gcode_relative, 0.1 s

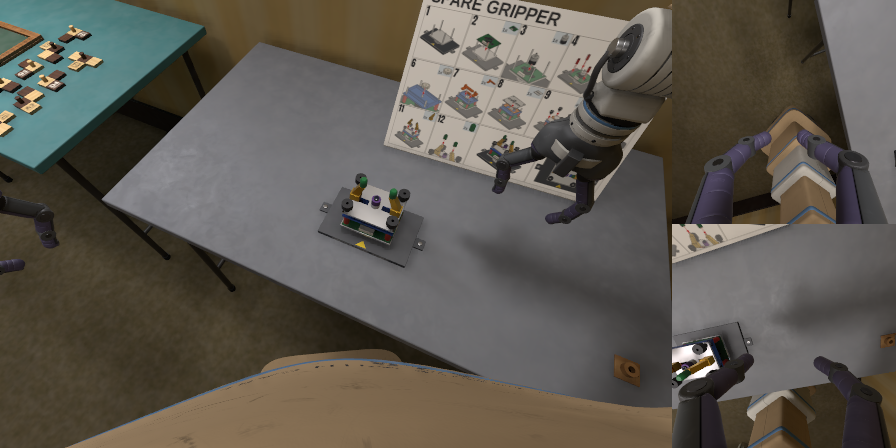R 336 -321 210, 0 1 -100, -70 -72 -1, 69, tips 0 -43 146, 0 43 147. L 307 398 218, 0 0 -100, 68 -73 0, 29, tips 0 23 146, 0 -22 146. Base. Head -5 60. Camera 86 -5 618, 50 -4 -87, -8 -100 0

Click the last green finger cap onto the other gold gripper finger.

T1 G91 G1 X-8.0 Y-18.1 Z1.4 A-0.1 B-0.2 C-1.2 S69.5
T2 G91 G1 X-0.1 Y-0.5 Z0.2 A0.0 B0.0 C0.0 S29.1
